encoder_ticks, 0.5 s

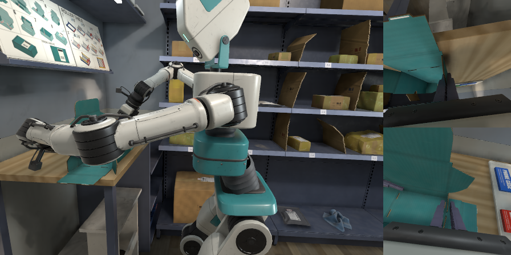R joints 120 41 -123 119 -112 60 83, 529 -166 83, 56 3 -83, 5 -100 0, 18. L joints 75 30 -81 64 130 -61 -74, 578 25 37, -1 -82 -58, 100 0 -1, 3. Torso joints 310. Base. Camera 119 782 339, 3 -98 -21, -100 -4 4
3418,2510,649,3407,778,2729,2989,18,2902,2394,1121,2772,3529,1354,1210,3,310,0,0,2048

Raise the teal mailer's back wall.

3460,2660,662,3283,1062,2717,2284,55,2907,2306,1150,2594,3528,1294,1131,0,310,0,0,2048
